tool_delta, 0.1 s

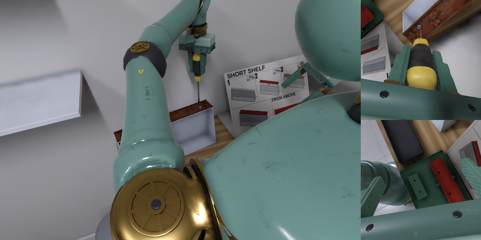R 348 423 584, -66 75 -4, -5 0 100, 110. L 36 358 674, 2 100 -1, -88 2 48, 29. Base. Camera 1568, -5 66 75, 100 7 0

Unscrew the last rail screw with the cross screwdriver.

R500500501 L518515497500500541471 B500500500
